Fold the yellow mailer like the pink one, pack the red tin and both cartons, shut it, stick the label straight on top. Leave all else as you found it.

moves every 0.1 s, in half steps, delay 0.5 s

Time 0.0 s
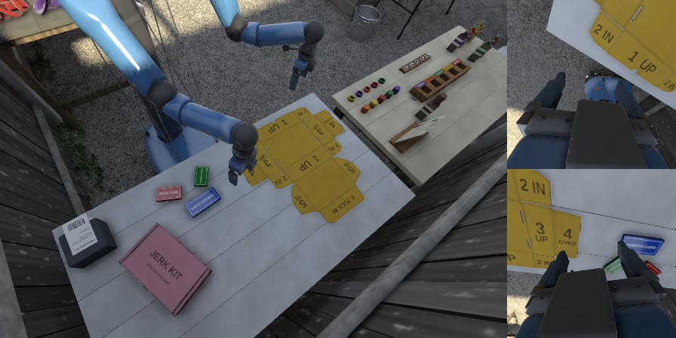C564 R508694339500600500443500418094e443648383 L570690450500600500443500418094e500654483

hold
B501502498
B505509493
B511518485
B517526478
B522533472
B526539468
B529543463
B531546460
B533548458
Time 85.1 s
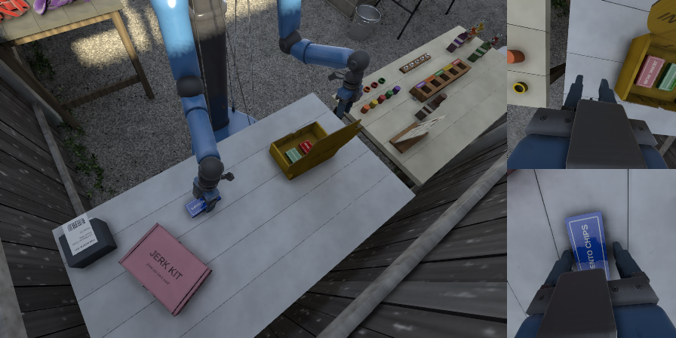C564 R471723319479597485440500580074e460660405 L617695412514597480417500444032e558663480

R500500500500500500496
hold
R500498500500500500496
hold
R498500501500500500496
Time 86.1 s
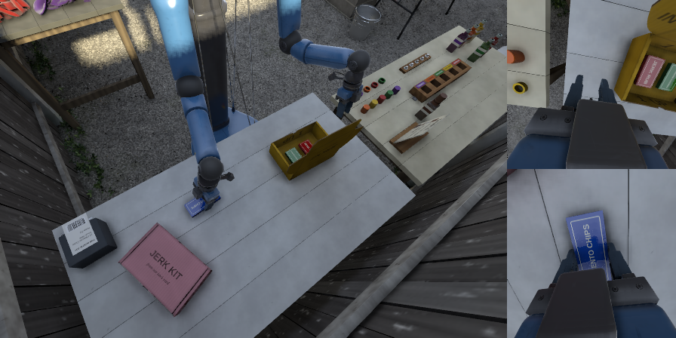C564 R472723319480597484440500580058e460660405 L617695412514597480417500444032e558663480

R500442500
R501420502
R512410510500494500500
R527414522501488502500
R548440538501478502500
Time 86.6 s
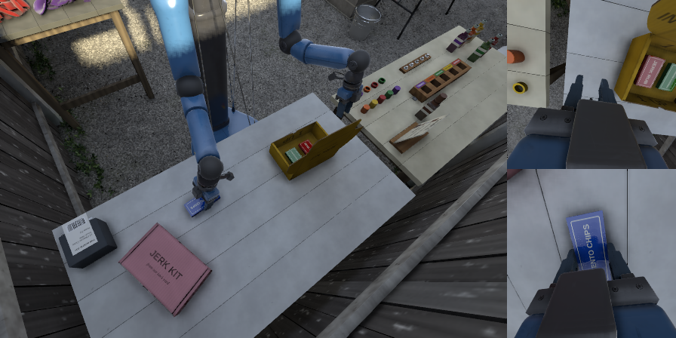C564 R471721319480597484440500580057e460660405 L617695412514597480417500444032e558663480

R567468554500470500500
R578488562502466499500
R580498563502464499500
R580502563500464500500
R580502561500464500500
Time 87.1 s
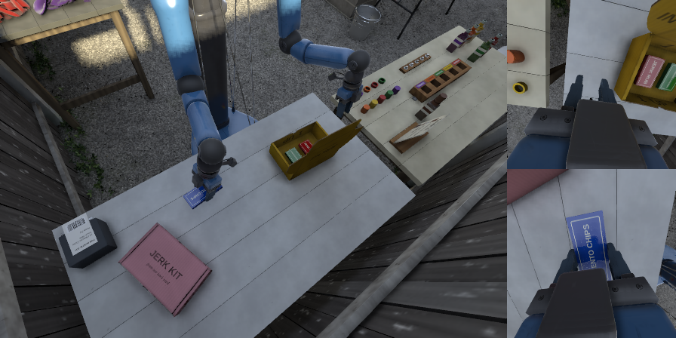C564 R477698324481597482432500574057e462660407 L617695412514597480417500444032e558663480

R584500556502464499500
R587500553502464499500
R589500547500464500500
R591502544500466500500
R594502540502466499500
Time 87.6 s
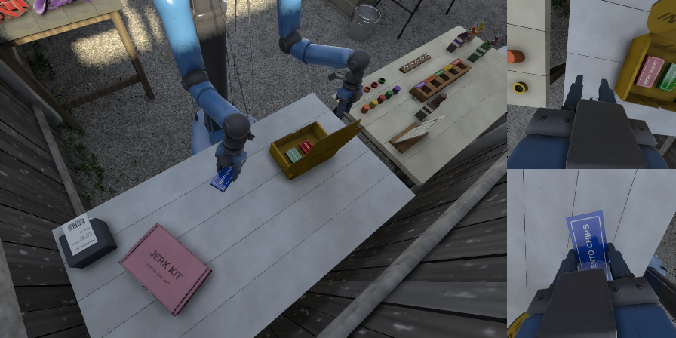C564 R499697341488596477412500547057e464663418 L617695412514597480417500444032e558663480

R595500538501464497500
R595500538499464498500
R596500539500464500500
R595500538502464499500
R595500538502464499500
